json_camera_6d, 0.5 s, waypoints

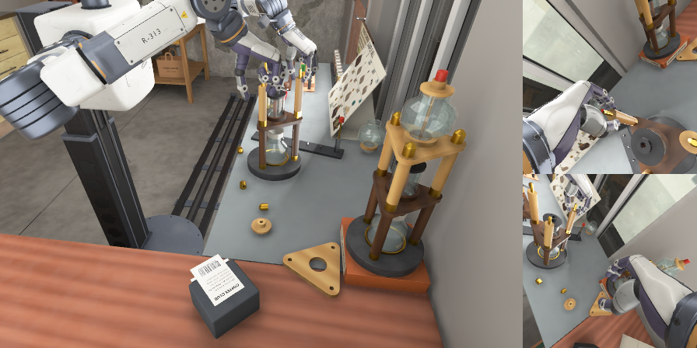R -6 -182 705, 1 79 61, 89 -28 35, 45, tips 15 17 124, 24 77 126, 7 76 126, -10 40 66, -22 39 59. L 120 -300 991, 1 78 62, -92 -24 31, 21, tips 15 -27 124, 24 -61 125, 6 -63 125, -11 -43 56, -22 -41 51. Base. Camera 710, 0 -79 -61
{"right": {"position": [-0.006, -0.182, 0.705], "rotation": [-0.453, -0.545, 0.705, 0.891, -0.283, 0.354], "gripper": 0.045, "thumb": [0.015, 0.017, 0.124], "index": [0.024, 0.077, 0.126], "middle": [0.007, 0.076, 0.126], "ring": [-0.010, 0.040, 0.066], "little": [-0.022, 0.039, 0.059]}, "left": {"position": [0.120, -0.300, 0.991], "rotation": [-0.391, 0.575, -0.719, -0.920, -0.236, 0.312], "gripper": 0.021, "thumb": [0.015, -0.027, 0.124], "index": [0.024, -0.061, 0.125], "middle": [0.006, -0.063, 0.125], "ring": [-0.011, -0.043, 0.056], "little": [-0.022, -0.041, 0.051]}, "base": [0.000, 0.000, 0.000]}

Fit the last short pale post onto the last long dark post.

{"right": {"position": [-0.007, -0.183, 0.705], "rotation": [-0.453, -0.545, 0.706, 0.891, -0.284, 0.354], "gripper": 0.044, "thumb": [0.015, 0.017, 0.124], "index": [0.024, 0.077, 0.126], "middle": [0.007, 0.076, 0.126], "ring": [-0.010, 0.040, 0.066], "little": [-0.021, 0.039, 0.059]}, "left": {"position": [0.120, -0.311, 0.986], "rotation": [-0.391, 0.569, -0.724, -0.920, -0.242, 0.307], "gripper": 0.028, "thumb": [0.015, -0.025, 0.124], "index": [0.024, -0.068, 0.125], "middle": [0.006, -0.068, 0.125], "ring": [-0.010, -0.041, 0.059], "little": [-0.022, -0.040, 0.055]}, "base": [0.000, 0.000, 0.000]}
